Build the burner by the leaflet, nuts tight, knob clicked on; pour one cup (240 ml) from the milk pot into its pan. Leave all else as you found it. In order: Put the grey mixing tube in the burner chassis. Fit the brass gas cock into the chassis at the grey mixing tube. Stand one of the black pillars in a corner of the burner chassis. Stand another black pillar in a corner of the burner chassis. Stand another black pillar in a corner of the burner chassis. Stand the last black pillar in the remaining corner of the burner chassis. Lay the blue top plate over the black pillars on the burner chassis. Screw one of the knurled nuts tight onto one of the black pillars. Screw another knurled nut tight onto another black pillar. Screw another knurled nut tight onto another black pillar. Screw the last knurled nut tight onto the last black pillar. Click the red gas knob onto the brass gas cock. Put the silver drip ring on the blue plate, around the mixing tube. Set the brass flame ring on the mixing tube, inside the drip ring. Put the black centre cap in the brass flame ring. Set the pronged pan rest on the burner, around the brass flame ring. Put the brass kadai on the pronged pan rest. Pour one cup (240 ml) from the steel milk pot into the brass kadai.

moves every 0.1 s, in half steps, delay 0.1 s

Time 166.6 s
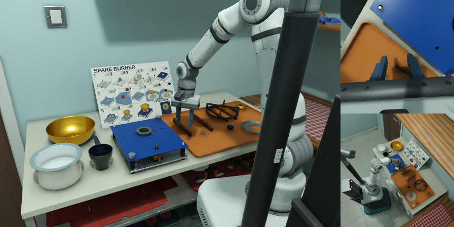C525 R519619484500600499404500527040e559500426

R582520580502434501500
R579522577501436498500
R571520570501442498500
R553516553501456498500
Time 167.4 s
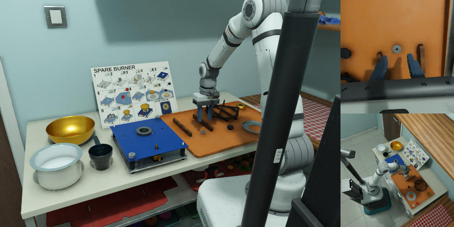C525 R542625506500600499406499465040e566505441

hold
hold
R500510500
R499522502
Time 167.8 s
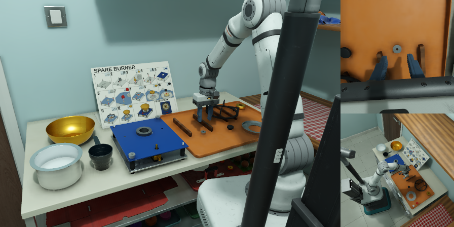C525 R542625506500600500407500464040e565505441

R500544500
R499560502
R502564501
R502556501
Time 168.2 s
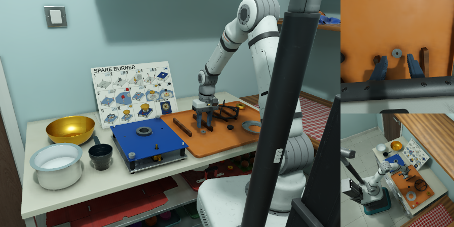C525 R542635507500600500407500464040e564508445

R501540498
R500526500
R500512500
hold
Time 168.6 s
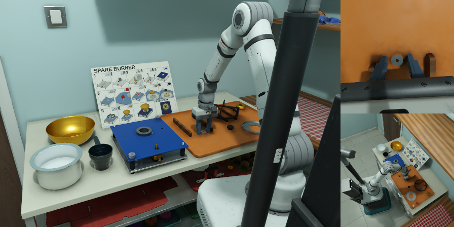C525 R542642507500600500407500465040e562512451

hold
hold
hold
R500500500500500500492
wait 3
